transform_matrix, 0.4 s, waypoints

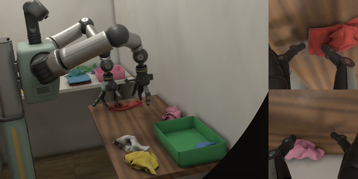R 545 -122 104, 0 1 -100, -6 100 1, 79, tips 0 -49 145, 23 101 131, 0 48 147, -23 101 131. L 423 125 31, 0 0 -100, 88 -48 0, 36, tips 0 28 145, 23 -101 130, 0 -26 147, -23 -98 133. Base. Camera -3 -1859 686, 27 92 -27, 95 -30 -9
right matrix: -0.998 -0.061 -0.004 0.545 -0.061 0.998 0.008 -0.122 0.004 0.009 -1.000 0.104; gripper: 0.079; thumb: 0.000 -0.049 0.145; index: 0.023 0.101 0.131; middle: 0.000 0.048 0.147; ring: -0.023 0.101 0.131
left matrix: 0.482 0.876 -0.001 0.423 0.876 -0.482 -0.004 0.125 -0.004 0.001 -1.000 0.031; gripper: 0.036; thumb: 0.000 0.028 0.145; index: 0.023 -0.101 0.130; middle: 0.000 -0.026 0.147; ring: -0.023 -0.098 0.133
base: 0.000 0.000 0.000

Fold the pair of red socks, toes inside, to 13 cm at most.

right matrix: -0.998 -0.061 -0.004 0.545 -0.061 0.998 0.009 -0.122 0.004 0.009 -1.000 0.104; gripper: 0.080; index: 0.023 0.103 0.129; ring: -0.023 0.103 0.129
left matrix: 0.481 0.877 0.000 0.421 0.877 -0.481 -0.004 0.125 -0.004 0.002 -1.000 0.022; index: 0.023 -0.103 0.129; middle: 0.000 -0.025 0.147; ring: -0.023 -0.102 0.129
